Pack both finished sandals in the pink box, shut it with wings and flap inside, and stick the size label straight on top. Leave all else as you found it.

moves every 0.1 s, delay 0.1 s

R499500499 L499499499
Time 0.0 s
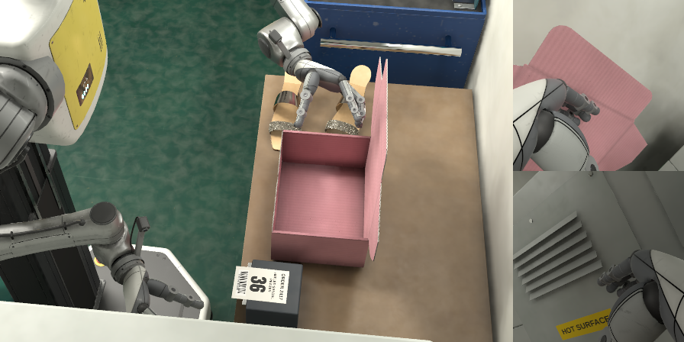C554 R466828398588528462474463411103t509490633i525612635m507613635r489613631e346801422 L534808502497525403401514507104t509510633i525388635m507387635r489387631e473760615

B500503500
B500511500
B499522500
B499533500
B499543500
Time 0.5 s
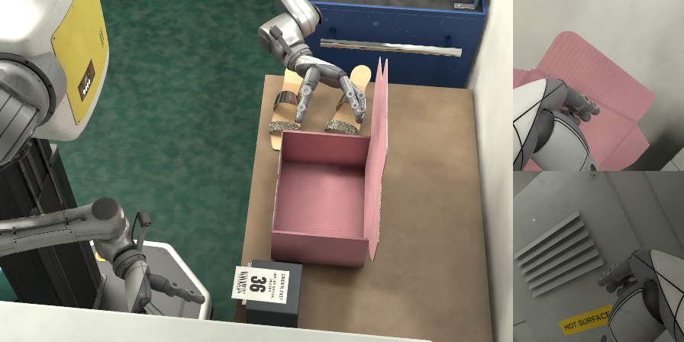C554 R466828402588529462474464411103t509490633i525612635m507613635r489613631e346801426 L535808506497525403401514507104t509510633i525388635m507387635r489387631e473760619

B498551500
B498558500
B498561500
B498563500
B498563500
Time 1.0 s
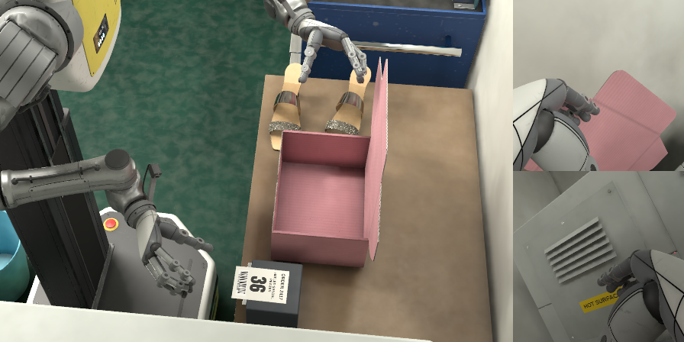C554 R470828435588529462474463411103t509490633i525612635m507613635r489613631e350801459 L538808539497524403401514507104t509510633i525388635m507387635r489387631e477760652

B498561500
B498557500
B498550501
B499542501
B499532500
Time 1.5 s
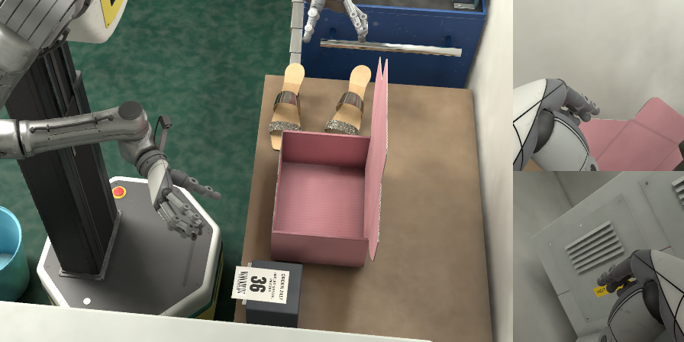C554 R473828464588528462474463411103t509490633i525612635m507613635r489613631e353801487 L541809568497524403401514506104t509510633i525388635m507387635r489387631e480760680

B499521500
hold
hold
hold
hold
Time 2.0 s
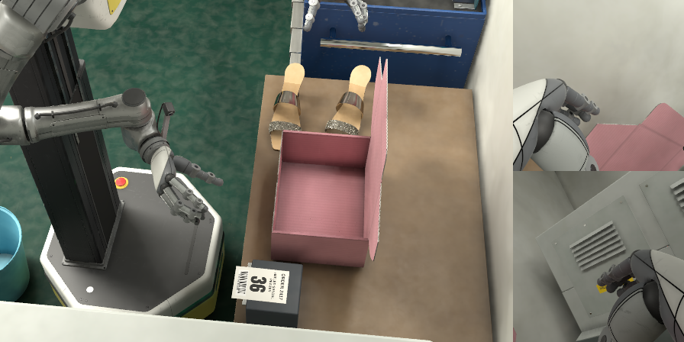C554 R473828468588529462474463411103t509490633i525612635m507613635r489613631e353801492 L542808572497525403401514506104t509510633i525388635m507387635r489387631e480760685

hold
hold
hold
hold
hold
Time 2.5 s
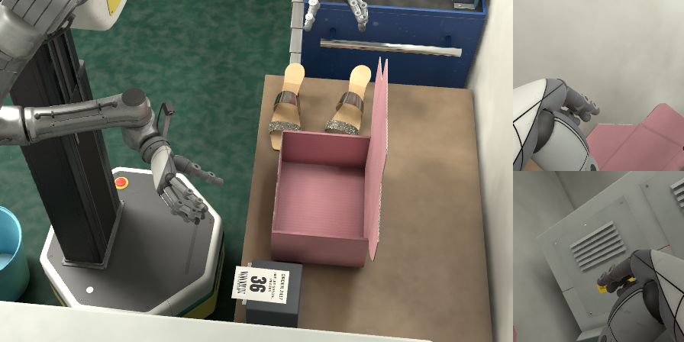C554 R473828469588528462474463411103t509490633i525612635m507613635r489613631e353801492 L542809573497524403401514506104t509510633i525388635m507387635r489387631e480760685

R510494494496494498500 L495496498494499505500
R523488489490488495500t500501500i500499500m500498500r500498500 L492493500487497511500r500501500
R539482483484480493500t500504501i500498501m500499500 L488491500479495518500t500495501i500503501m500502500
R549477479479474494500t500501500i500499500m500499500r500499500 L486490500473494523500t500499500i500501500m500501500r500501500
R554477475476471497500t500501500i500499500m500498500r500499500 L486489501470494525500t500497501i500502501m500502500r500501500
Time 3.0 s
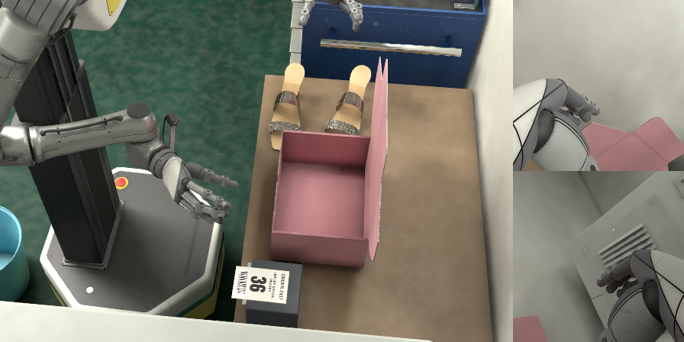C554 R489821463597515482493446416102t509492634i525611635m507612635r489611631e361803472 L538804573501497400400490500102t509507634i525390636m506389635r489388631e476764686

R554480474475471501500t500502500i500498500r500498500e538483415 L487490502469494525500t500501500i500499500r500502500
R553484471474472507500t500503501m500499500r500497500e540473416 L488492503469494525500i500499499
R553487467473475513500t500508501i500496501m500498500r500497500e541464421 L489494504469494525500t500499500i500499500m500502500
R550491459474480519500t500502500i500498500m500497500e539457430 L490496506469494525500t500499500i500498499m500501500r500501500
R547493452476485523500t500505501i500497501m500498500r500497500e539450436 L491498507468494525500t500494501i500499499m500502500r500502500
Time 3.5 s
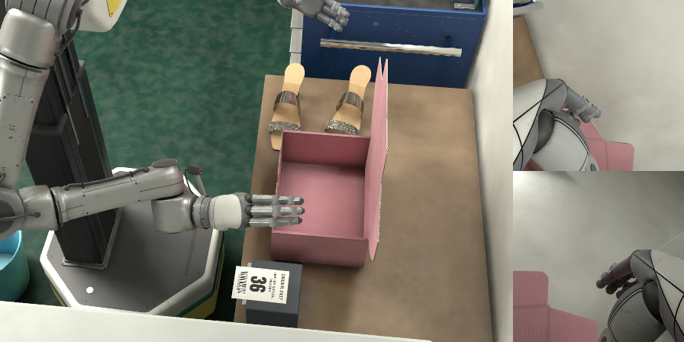C554 R515814451595527517532419451094t510498635i525607636m506609635r489608631e377793439 L534799575521454414413451505099t509507634i525392636m506390635r489390631e470771686

R541493447479491525500t500497499i500501499m500499500r500499500e542438437 L492500508469493524500t500500499i500497499
R535492446482497526500t500499500i500499500r500498500e550423438 L493502508469493524500t500499500i500499499m500502500r500502500
R524492453487501522500t500505500i500497500m500497500e547423450 L493504508468494523500
R514492464491503516500t500499500i500499500m500499500 L494506508467494523500m500502500r500502500
R505495480495503509500t500502500i500498500m500499500 L493509508468493523500r500501500
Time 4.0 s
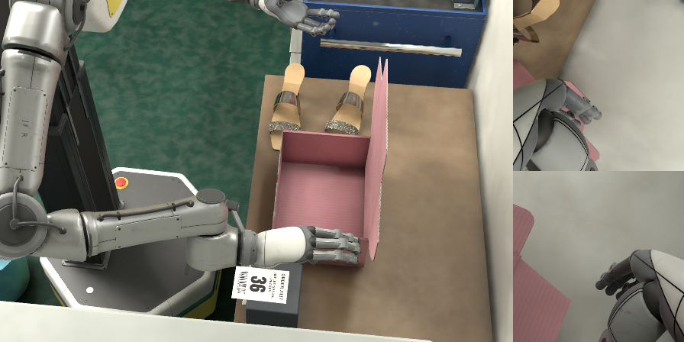C554 R532814425574566511567429479089t510500635i525604636m506606635r489605631e400762409 L532799580555431452439428533094t510505634i524396637m506392635r489392631e460781683

Rt500510501i500494501m500496500 L493510508468493523500t500499500i501496498m500502500r500501500
Rt500499500i501500500m500499500 L493512507468493523500t499500500i501493498m500501500r500501500
Rt499505500i500497500m500497500 L493514505468493523500t500493501i500495499m500502500r500502500
R500500501t499493498i500504499m500501500 L493516504468492522500t500500499i500492498m500501500e481517487
L494517504468491522500t500498499i500498498m500502500r500502500e482517487
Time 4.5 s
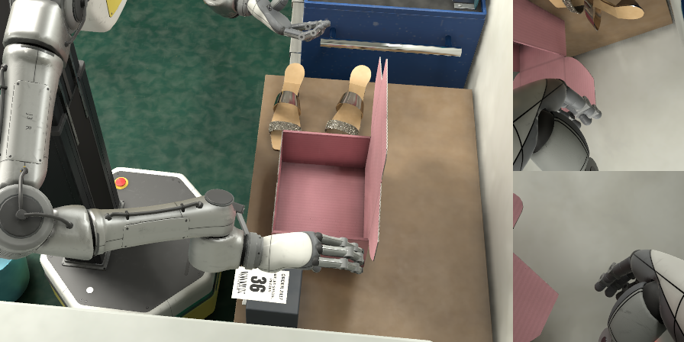C554 R533813422571570507570432480083t511503635i525601636m506603635r489605631e405752405 L530806585585448498462436567091t510502635i525393637m506395635r489394631e449791678

Rt499495499 L493518503468491522500t500501499m500501500r500501500e480517486
L492518502468490522500t500499500m500502500r500501500e479516485
L491519500467490521500m500501500r500501500e479515484
L492520499468489521500t500499500i501498498m500502500r500502500e480515484
L492520498468489521500t500498500i500497498m500501500
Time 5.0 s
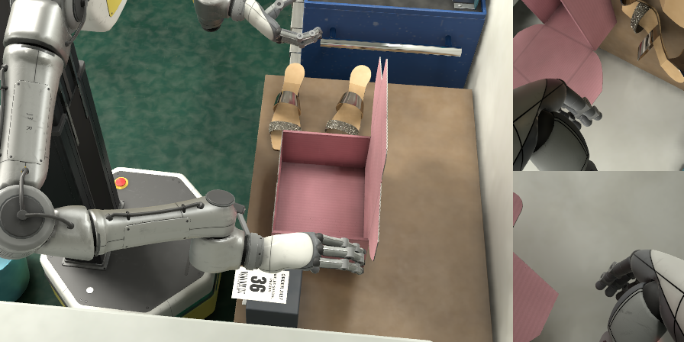C554 R533813422571571508570432480090t510498634i525605635m506604635r489605631e405752405 L528818587594494533467471590088t510501634i524397637m506397635r489396631e439799671

L492520497468488521500t500490501i500498499m500503500
L491520495468488521500t500499500i500497499m500501500r500501500
L491520494469488521500t500500499i500502500m500501500r500502500
L492519493469487521500t500503499e487511482
L492519492469486522500i500504500m500501500r500502500e489510481
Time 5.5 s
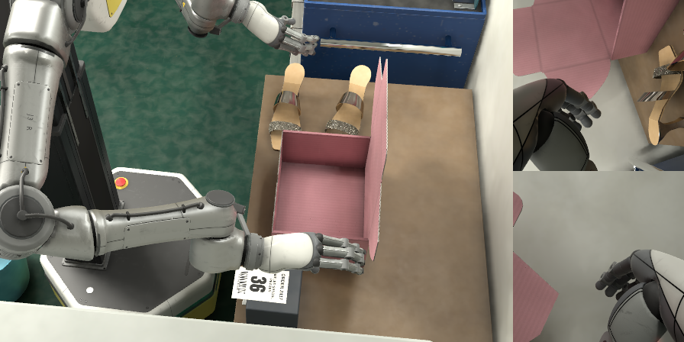C554 R533813421571571508570432480090t510498634i525605635m506604635r489605631e405752405 L523833584574556538449510585085t511498633i525395636m506399635r489399631e426807660

L493518490470485522500i500504499e490510480
L494517490470485522500t500499500m500502500r500502500
L495516489471485522500t500497501i501500500m500501500r500501500
L495515489471484522500t501491501i500502501m500503500r500502500
L496514488472484523500t500499500i500503500m500502500r500501500
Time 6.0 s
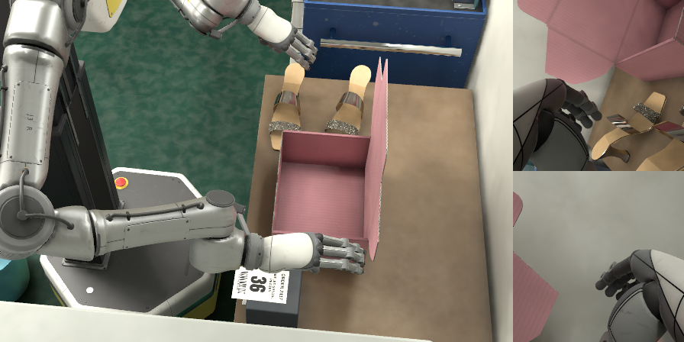C554 R533813422570571508570432480090t510498634i525605635m506604635r489605631e405752405 L519843578539591515424523561081t511497634i525399635m506401635r489401631e422811651

L498514488472483523500t500500499i500502500r500502500
L500512488472483523500t500501500i500499500
L501512489474484523500t500501500i500502500m500501500
L501509491479487519500t500500501e507503489
L501506494485490514500
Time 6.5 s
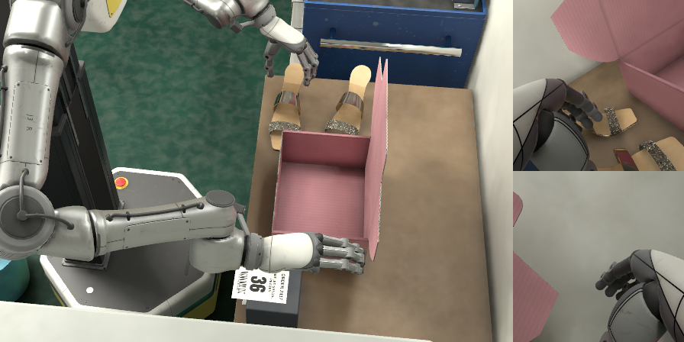C554 R533813421570571508570432480090t510498634i525605635m506604635r489605631e405752405 L517851569498596471403505524076t511495634i525403635m506403635r489403631e422815641

L501502497492494508500
Lt500500499
hold
hold
hold
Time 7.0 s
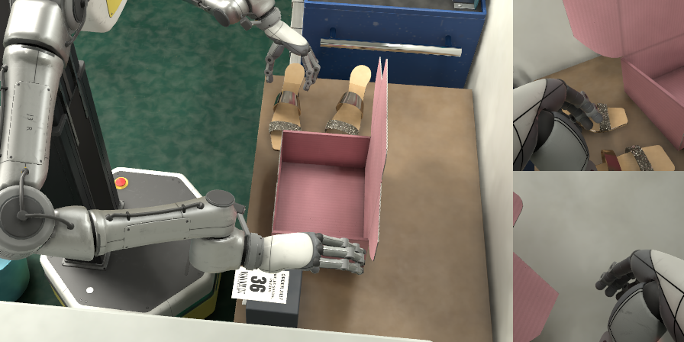C554 R533813422571571508570432480090t510498634i525605635m506604635r489605631e405752405 L517851568493593464402500519075t511495634i525404635m506403635r489403631e423815639

hold
R499498502 L499500502
R498497503 L499499503
hold
L499499502
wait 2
L500515500500501500500t500499500i500501500m500501500r500501500
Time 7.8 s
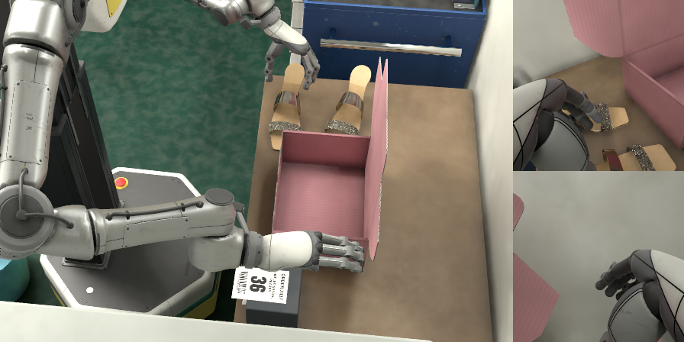C554 R533813422570571508570432480090t510498634i525605635m506604635r489605631e405752405 L517851568493593464402500519076t511495633i525404635m506403635r489403631e422815640

L500530500t500498500i500502500m500502500r500502500
L500536500
L500533500i500501500
L500528501499501499500
L500520501
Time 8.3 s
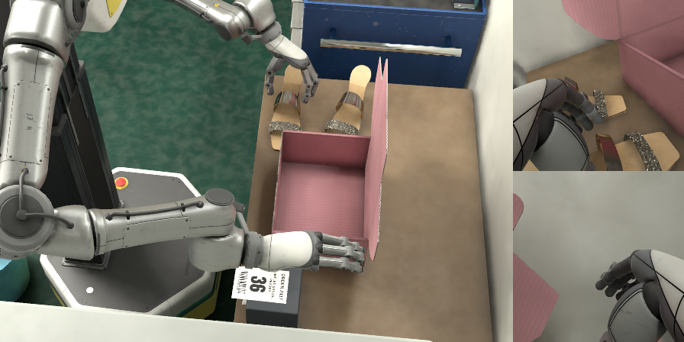C554 R533813422570571508570432480090t510498634i525605635m506604635r489605631e405752405 L518865568492593464402499520072t511493633i525405635m506405635r489404631e422815638

L499510501500500500500
L499503501
hold
Lt500497500i500502500m500502500r500502500
Lt501493500i500506500m500505500r500506500
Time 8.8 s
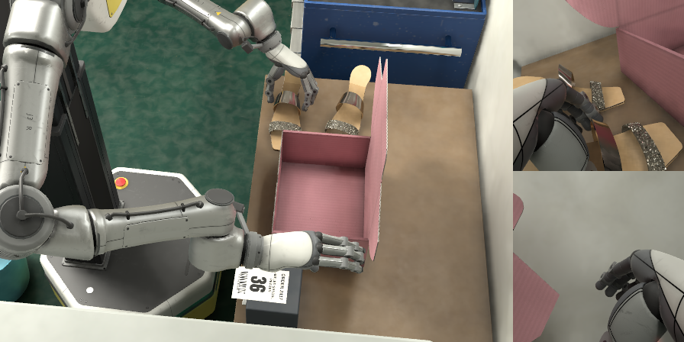C554 R533813422571571508570432480090t510498634i525605635m506604635r489605631e405752405 L518870568492593464402500521071t512493633i525406635m506405635r489405631e422816637

Lt501491501i500509500m500508500r500509500
Lt502489501i500510500m500510500r500510500
Lt500500501i501500500m500511500r500511500
Lt500501500i500499500m500511500r500511500
Lt500494500i499503500m500500499r499500500
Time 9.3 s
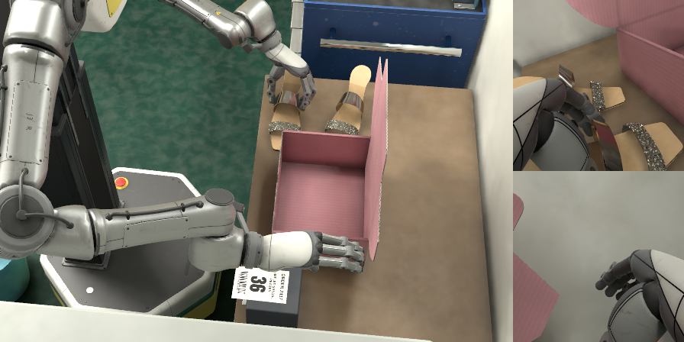C554 R533813422570571508570432480090t510498634i525605635m506604635r489605631e405752405 L518870568492593464402500521060t512490635i525411635m506416636r489417631e422816637

Lt502479497i499510499m500499499r500498500
Lt503466494i499516498m500501498r500495500
Lt502469494i499516498m500507498r500503499
Lt502471494i498521497m500511498
Lt502472494
Lt502471494
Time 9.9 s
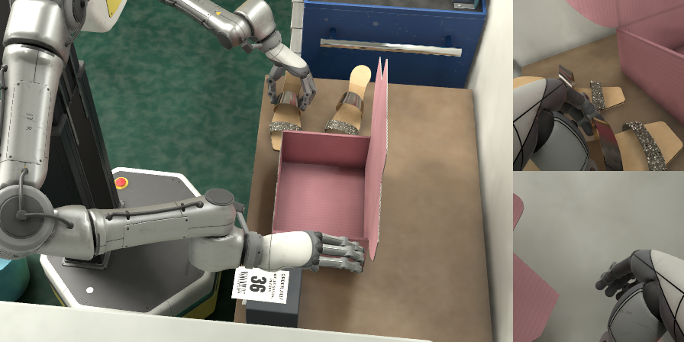C554 R533813422570571508570432480090t510498634i525605635m506604635r489605631e405752405 L518870568492593464402500521057t513485634i525411635m506415635r488416631e422816637

Lt502471494r501503500
Lt502470494
L499497501t502470494
L501489500t502470494
L504478500500499500500t502470494r500503499
L510465499500498500500t502470494
L515456498500498500500t502470494
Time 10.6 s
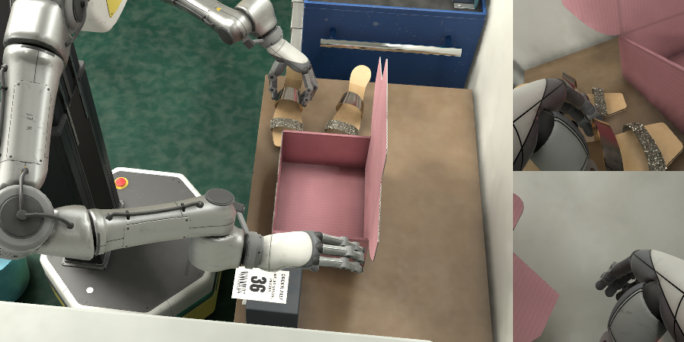C554 R533813422571571508570432480090t510498634i525605635m506604635r489605631e405752405 L519865568492593464402500520057t513486634i525412635m506415635r488417631e423816637

L517452498500497500500t502470494r501503500
L518452497500497500500t502470494
L517454496500497500500t502470494
L517457493500497500500t502470494
L515466484t502470494
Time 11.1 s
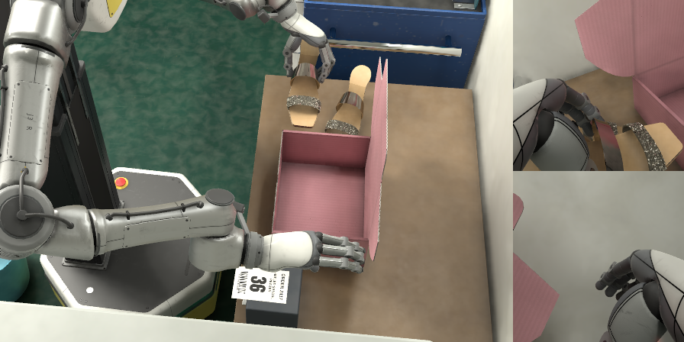C554 R533813422570571508570432480090t510498634i525605635m506604635r489605631e405752405 L529839565495593463401500514057t513486634i525412635m506415635r489417631e435816634

L513475475500499500500t502470494e528500480
L510487464500499500500t502470494e531498485
L509495457t502470494e535495489
L508500453t502470494e540492492
L508501452500499499500t502470494e539491488
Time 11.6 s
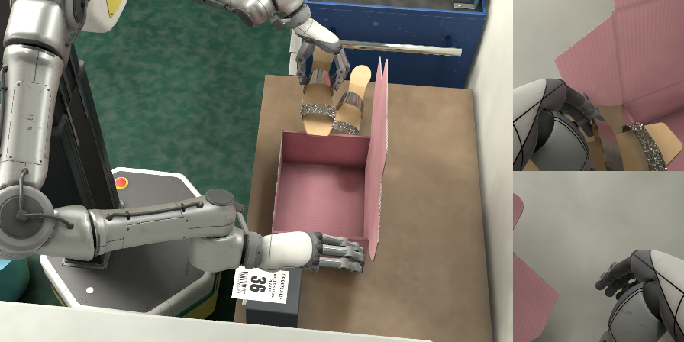C554 R533813422570571508570432480090t510498634i525605635m506604635r489605631e405752405 L535833545495593464401499512057t513486634i525412635m506415635r489417631e452814626

L507502452t501470494e540489486
L507501451t501470494e544485486
L507501452t501470494e547481485
L508502452499500500500t501470494e545479480
L508502452t501470494e533483469
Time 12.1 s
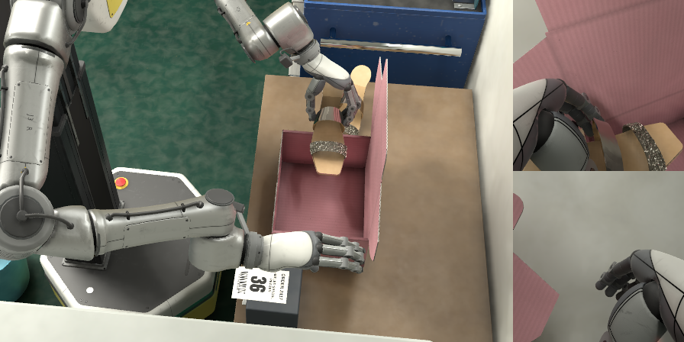C554 R533813422570571508570432480090t510498634i525605635m506604635r489605631e405752405 L539835522496593464401500511057t513486634i525412635m506415635r489417631e470808620

L508502452t501470494e520487459
L506501451t501470494e512489454
L505501454499499499500t501470494e509489455
L503500471t501470494
L501499491t501470494
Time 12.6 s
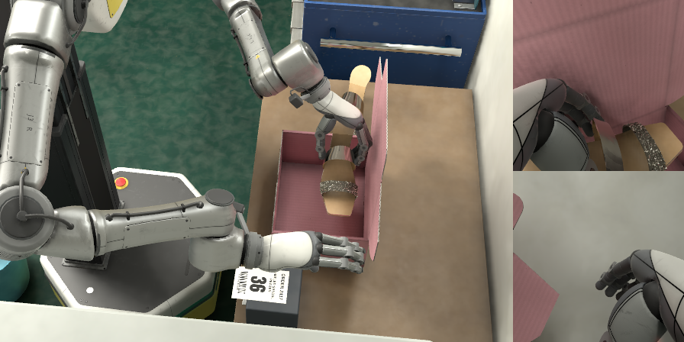C554 R533813422570571508570432479090t510498634i525605635m506604635r489605631e405752405 L543836497496593464401500510057t513486634i525412635m506415635r489417631e481801600

Lt501470494
Lt501470494
L499498501t501470494r501504499
Lt501470494
L499498499t501470494
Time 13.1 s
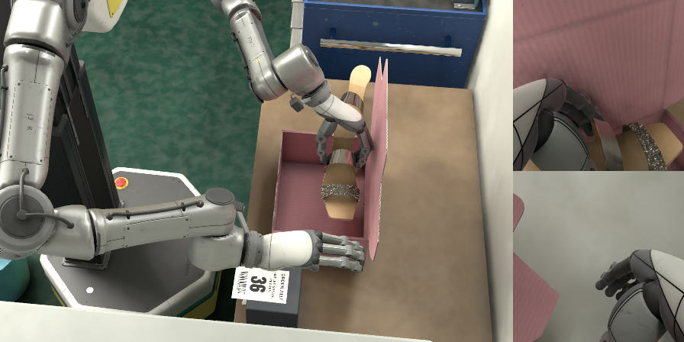C554 R533813422570571508570432480090t510498634i525605635m506604635r489605631e405752405 L543836496497593463401500510057t513486634i525412635m506415635r489417631e481801597

L499498499t501470494
Lt501470494
Lt501470494
Lt501470494
Lt501470494
L499509503500500498500t501470494
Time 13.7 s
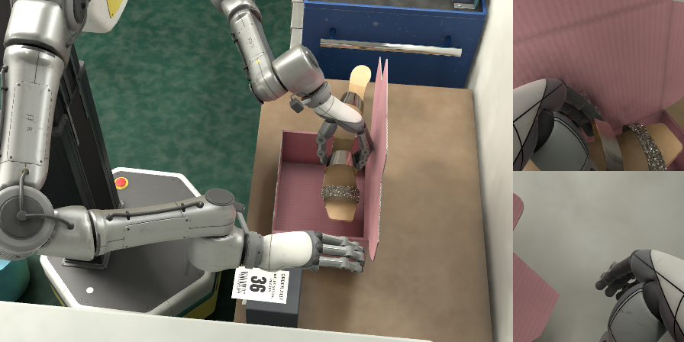C554 R533813422570571508570432480090t510498634i525605635m506604635r489605631e405752405 L543836496497593463401500510057t513486634i525412635m506415635r489417631e481801597

L499528506499500493500t501470494
L499543507499500490500t501470494
L498548506499500493500t501470494e485509499
L498547503499500496500t501470494e490505494
L499544502t501470494
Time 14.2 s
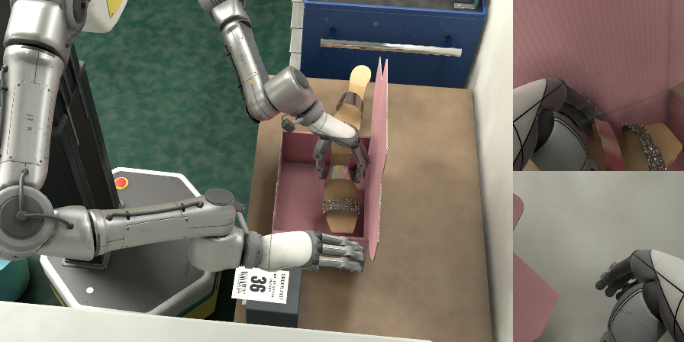C554 R533813422570571508570432480090t510498634i525605635m506604635r489605631e405752404 L544854497506592462401511510057t513486634i525412635m506415635r489417631e475804598

L499536502t501470494e496500489
L498525501t501470494e503496493
L499514502t501470494e506496496
L498505502500500498500t501470494e503498498
L498500502500500497500t500475496i498516498m500508498r500502500e500500499
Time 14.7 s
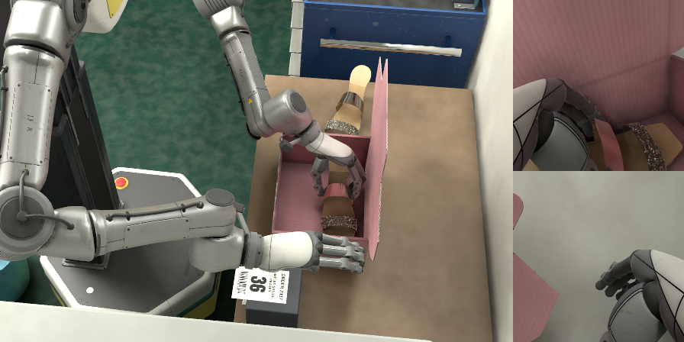C554 R533813422570571508570432480090t510498634i525605635m506604635r489605631e405752405 L544869497507592462401512510057t513486634i525412635m506415635r489417631e474804595

L498498501500500497500t500479497i498514499m500506499e498501498
L499499501499500497500t500489499i499507499m500503499r500501500e497501498
L498499501499500497500t500499500i500501500m500501500r501500500
L497492502500500497500t500501500i500499500m500499500r500499500
L497477502m500499500
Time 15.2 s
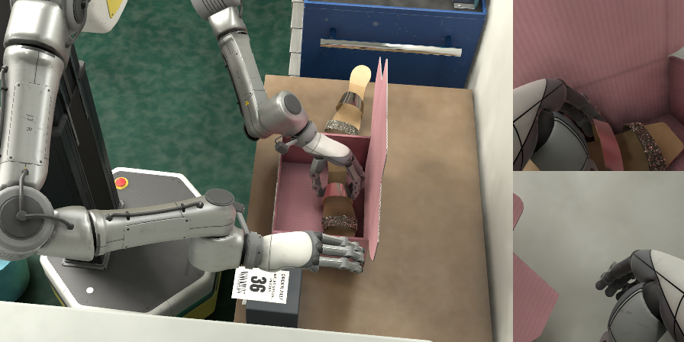C554 R533813422570571508570432480090t510498634i525605635m506604635r489605631e405752405 L543868497513591462402518510060t512489634i525411635m506415635r489417631e472805596

L496465503i500499500m500498500r500498500
L494460505t500501500i500498500m500497500r500498500e507498515
L493461511500501500500t499504500i500495500m500494500r500492500e508498519
L493460518t500503500i500496500r500492500e508499524
L494467527500502502500m500496500e507499530
